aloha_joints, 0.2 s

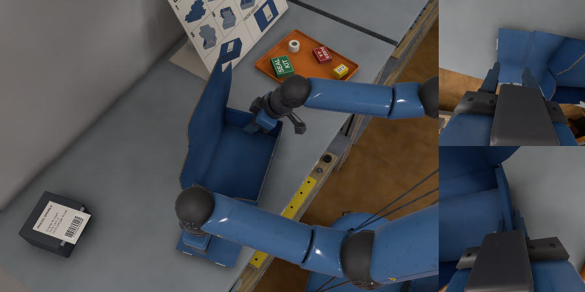R joints -14 2 90 -7 -64 13, 540 -128 821, 48 1 -88, 4 -100 1, 14. L joints 5 14 87 5 -101 -2, 518 232 862, 1 -9 -100, 4 -99 9, 50. Torso joints 740. Base. Camera 323 530 1818, 23 -48 -85, -92 -38 -4
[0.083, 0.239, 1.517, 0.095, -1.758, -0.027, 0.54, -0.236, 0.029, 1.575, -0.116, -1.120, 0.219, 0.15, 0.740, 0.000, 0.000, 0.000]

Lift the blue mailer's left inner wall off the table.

[0.163, 0.251, 1.440, 0.151, -1.709, -0.104, 0.54, -0.237, 0.022, 1.536, -0.132, -1.054, 0.231, 0.10, 0.739, 0.000, 0.000, 0.000]
